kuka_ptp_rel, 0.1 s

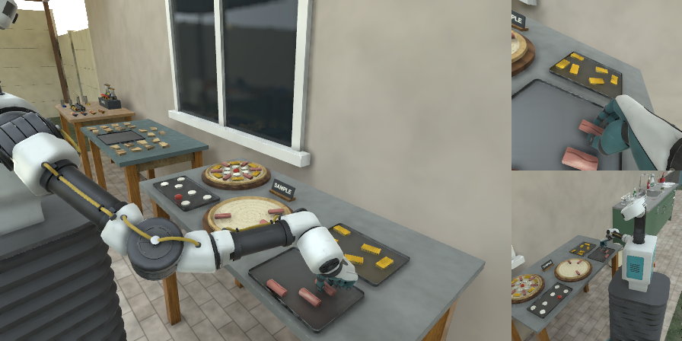R joints 21 55 59 72 -58 -12, 466 -624 30, 6 25 -97, 97 -25 0, 6, tips 15 32 125, 15 63 125, 6 44 69, -10 41 61, -22 40 55. Torso joints 405. Base. Camera -121 -905 585, 70 62 -36, 67 -75 0

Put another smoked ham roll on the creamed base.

PTP_REL {A1 -2.04, A2 1.56, A3 4.49, A4 -0.03, A5 -0.14, A6 4.14}
GRIP(0.0)
